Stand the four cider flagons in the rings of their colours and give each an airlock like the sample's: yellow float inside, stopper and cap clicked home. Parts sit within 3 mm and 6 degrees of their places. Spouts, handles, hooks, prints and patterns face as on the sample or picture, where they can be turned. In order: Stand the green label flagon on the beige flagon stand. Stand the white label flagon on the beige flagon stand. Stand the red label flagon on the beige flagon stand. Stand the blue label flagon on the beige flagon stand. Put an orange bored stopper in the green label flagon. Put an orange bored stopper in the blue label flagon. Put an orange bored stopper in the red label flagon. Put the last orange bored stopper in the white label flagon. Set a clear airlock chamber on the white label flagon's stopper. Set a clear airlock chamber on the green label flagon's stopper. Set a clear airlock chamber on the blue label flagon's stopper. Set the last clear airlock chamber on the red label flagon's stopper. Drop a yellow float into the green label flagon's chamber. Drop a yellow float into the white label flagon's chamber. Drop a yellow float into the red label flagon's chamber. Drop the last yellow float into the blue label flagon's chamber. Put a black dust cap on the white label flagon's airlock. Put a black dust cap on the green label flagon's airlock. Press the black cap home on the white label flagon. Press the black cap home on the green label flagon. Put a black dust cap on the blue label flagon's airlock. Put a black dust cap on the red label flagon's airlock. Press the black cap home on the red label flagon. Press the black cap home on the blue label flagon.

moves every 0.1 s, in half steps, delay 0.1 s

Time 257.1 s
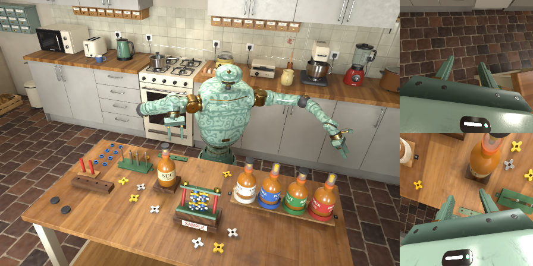C534 R467720563510592462403500475057e414704623 L733757586553576464443500417057e684708673

B473450522
B474450522
B474449522
B473449522
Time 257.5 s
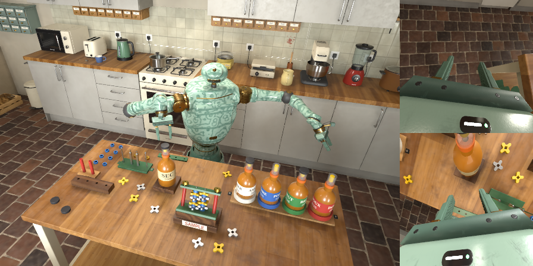C534 R451720564512592463405500469057e394704620 L715757605556576467449500414057e660708688

B473449523
B474451522
B474451522
B474451522
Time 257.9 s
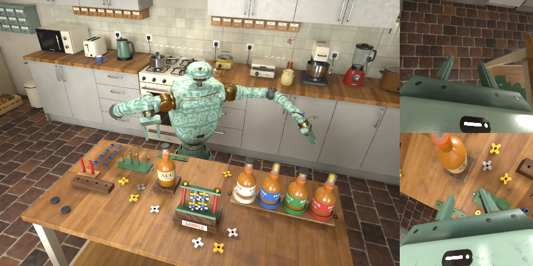C534 R434720563515592464407500462057e374704615 L695757623558576471455500410057e634708702

B475452521
B476453520
B476454520
B476455520
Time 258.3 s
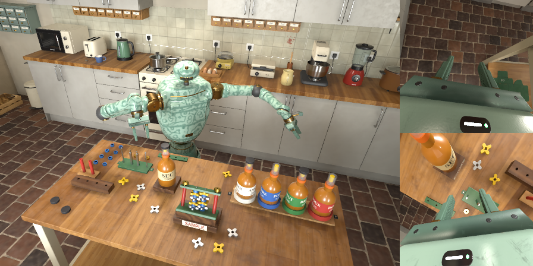C534 R421720562517592465410500457057e355704610 L678757637559576475461500408057e610708714

B477457519
B478459518
B479460517
B480462517
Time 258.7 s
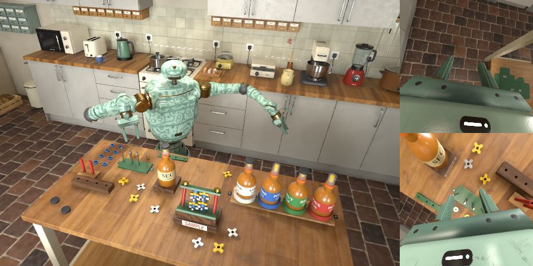C534 R406720560519592466413500451057e339704604 L657757652561576479467500406057e587708723

B481464516
B483468514
B484470514
B485472513
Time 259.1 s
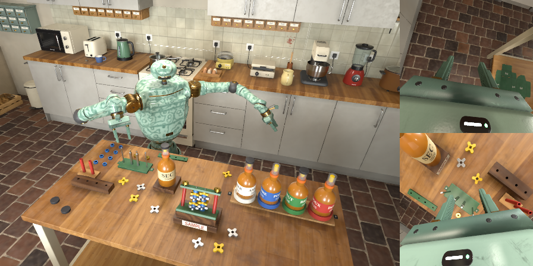C534 R396720558521592467415500448057e326704599 L643757660562576481471500404057e567708729

B486474511
B488477510
B489480509
B490482508
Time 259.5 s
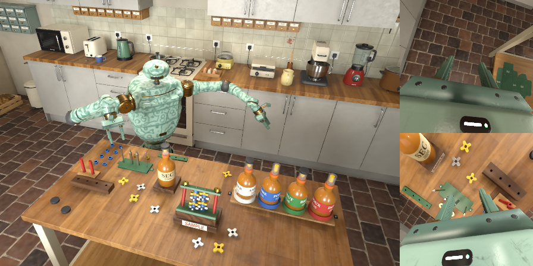C534 R387720556522592468417500444057e316704594 L630757668563576484475500403057e553708733

B492485507
B494488505
B495491504
B496494503
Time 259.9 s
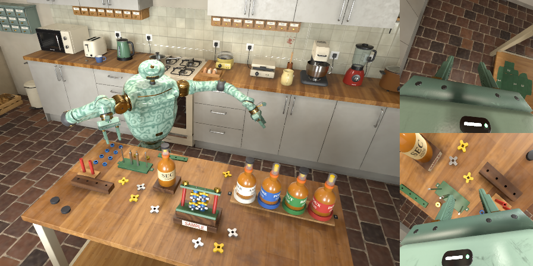C534 R383720555523592468418500443057e311704591 L624757671563576485476500403057e544708736

L500500502
hold
hold
hold
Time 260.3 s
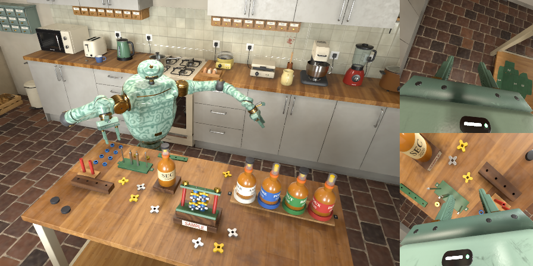C534 R382720555523592468418500442057e309704591 L623757672563576485477500403057e542708736

hold
R487508492500506500500
R473518480500512500500
R455528465500520500500
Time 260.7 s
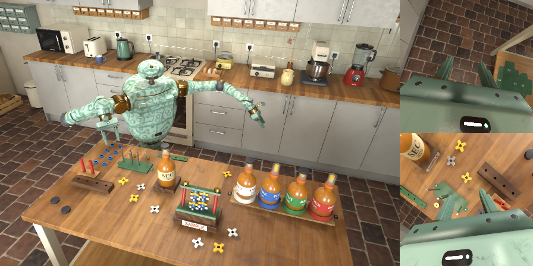C534 R380721553522592468417500445057e309705591 L623757672563576485477500403057e542708736

R440538455498526500500
R433544449498530500500
R429546447500532500500
R427546447500534500500
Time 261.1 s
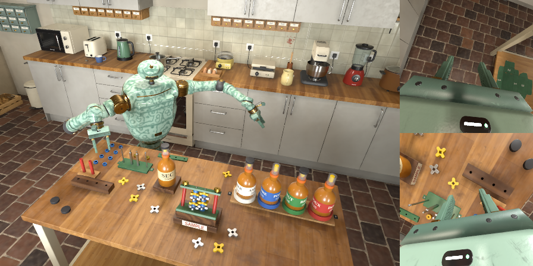C534 R367730543515592464407501463057e309719594 L623757672563576485477500403057e542708736

R425546446498534502500
R425546446498532502500
R425546444498534502500
R425546444498534502500
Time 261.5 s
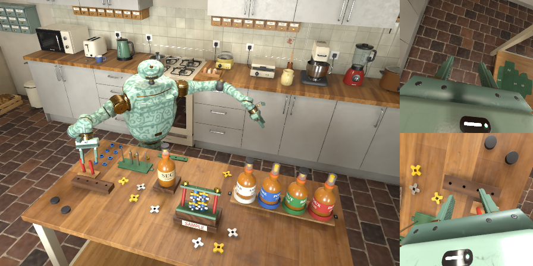C534 R352740533507592462401501484057e310731598 L623757672563576485477500403057e542708736

R424546444498534500500e522542499
R423546446498534500500e527538494
R425546446498532502500e526528490
R423546446498534502500e524520485
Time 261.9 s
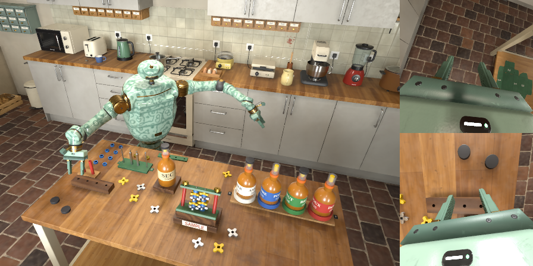C534 R336751521497592462400501510057e314739598 L623757672563576485477500403057e542708736

R425544446498534502500e523512483
R429542449498532502500
R436538454498528502500
R449528464498522502500
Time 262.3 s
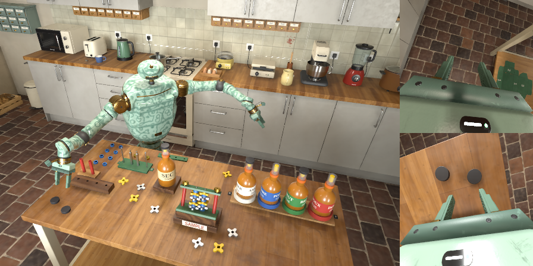C534 R318763509486592465407500536057e319742594 L623757672563576485477500403057e542708736

R465516477498514502500
R481506489498506502500
hold
hold
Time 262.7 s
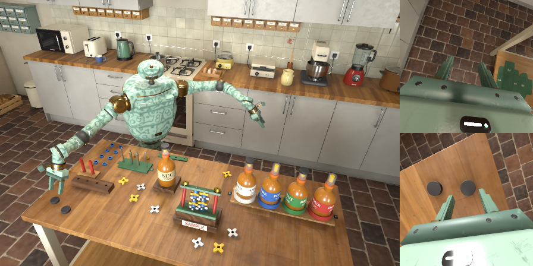C534 R312767504482592466410500544057e320740591 L623757672563576485477500403057e542708736

hold
hold
R492510489
R483522479498502500500
R481534477
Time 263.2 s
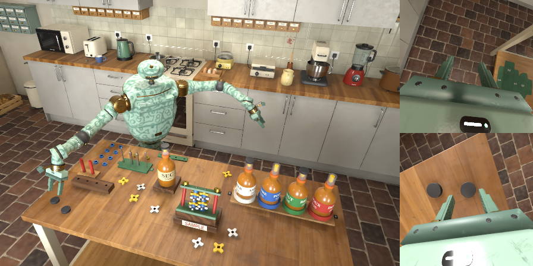C534 R311768503482592465410500544057e320739591 L623757672563576485477500403057e542708736

R485538481
R491536491
R497530495
R500516500
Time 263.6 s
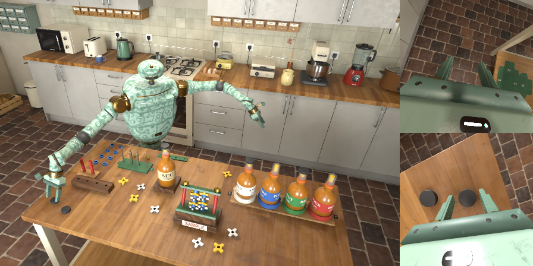C534 R308777500482592465411500545057e322739589 L623757672563576485477500403057e542708736

hold
R500498500500500498500
hold
hold
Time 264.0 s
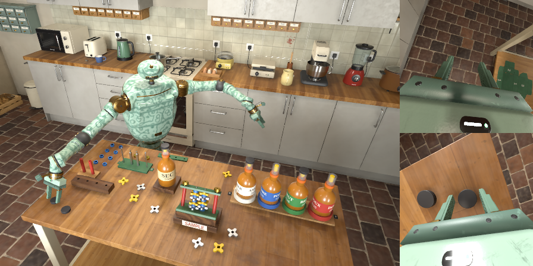C534 R308778499483592465411501545057e322740589 L623757672563576485477500403057e542708736

hold
R500500502500500500460
R500500502500500500460
R500500500500500500460
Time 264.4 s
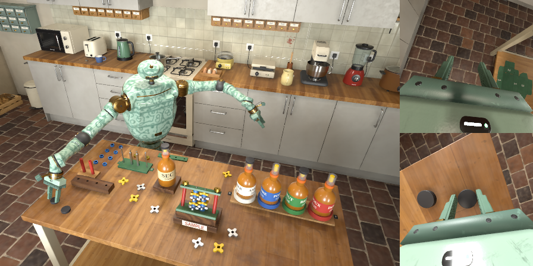C534 R308778499483592465411501545044e322740589 L623757672563576485477500403057e542708736

R500500500500500500490
R498488502500500500490 L500488500
R498470502500500500490 L500470500
R505448505500498500500e499490496 L500444502
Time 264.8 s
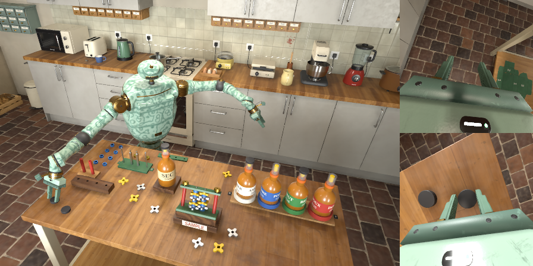C534 R308776500483592465411500545043e322740589 L623755672563576485477500403057e542708736

R515428508500496500500 L500416500
R532426517500490500500 L500400500
R555434524500484500500 L500392500
R574450533502480500500 L502392500
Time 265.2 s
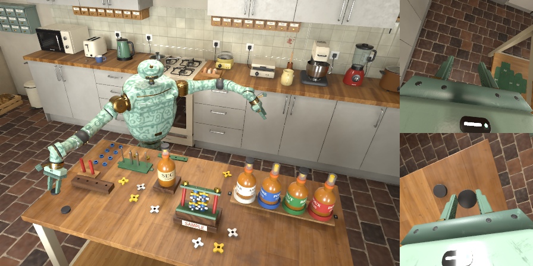C534 R312763501484592464409501541043e321737589 L623739672563576485477500403057e542705736

R587454539502476500500 L502390498
R593456542502474498500 L500392500
R593456542502474498500e492488501 L500398500
R594458545502474498500e490478497 L500412500
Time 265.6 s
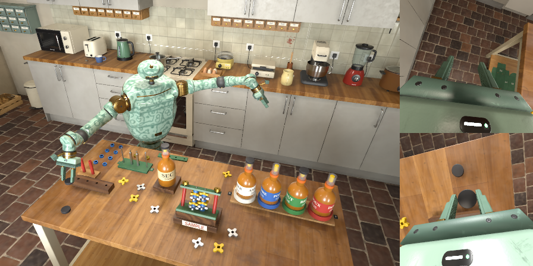C534 R330752509490592461403500526043e319737590 L622716672562577485477500403057e544699732

R593458542502474498500 L502438500
R593458542502472498500 L502464500
R594456545502472498500 L500486500
R594456545502474498500e493438483
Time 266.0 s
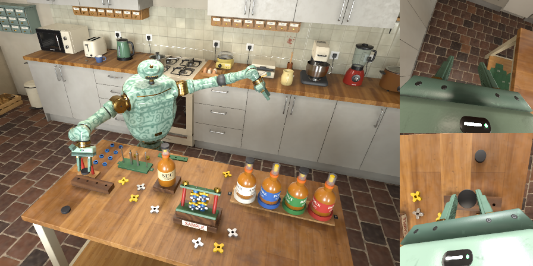C534 R353741519499592460400500503043e316729589 L622701672562577485477500403057e544694727

R593456542502474498500e501440478 L500500502
R589456542500474498500e510448475
R586458543500476498500e527472468
R589456542502476498500
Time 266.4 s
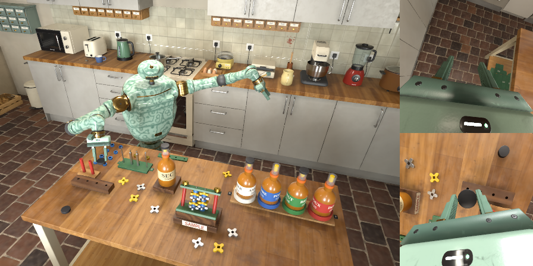C534 R374731528506592461401500484043e316716584 L622701672563577485477500403057e544694727

R591454540502474498500
R593454540500474498500e557478456
R591454542500474498500e554462462
R589454542500474500500e554452466
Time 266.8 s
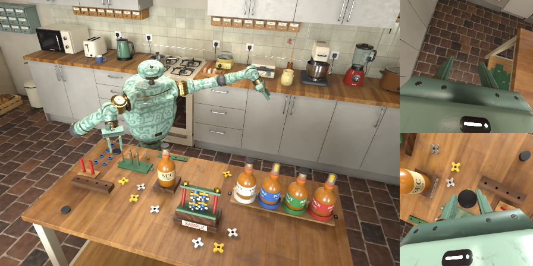C534 R394721537514592463406500465043e328713575 L623701672563576485477500403057e544694727

R593454542500474500500e557446468
R591456542502474498500e556446474
R587458539502476498500e560454477
R574462535500480498500e553458484
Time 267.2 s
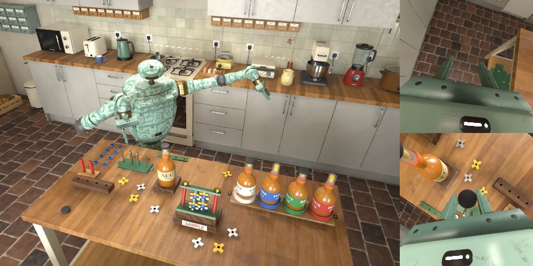C534 R414711546521592467415500447043e340701568 L623701672563577485477500403057e544694727

R555472526500484498500e540470490
R532482517500490498500
R513494506
R502498500
